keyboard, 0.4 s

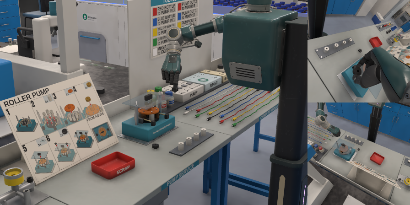R 89 591 1848, 2 100 1, -18 1 -98, 11, tips 14 30 124, 15 65 125, 7 45 63, -10 43 57, -22 42 51. Base. Camera 768, 0 33 94, 100 0 0

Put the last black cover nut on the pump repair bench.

> d39 f51 s5 e25 x11 thumb 1 3 -1 index 1 -3 -1 middle 0 0 -1
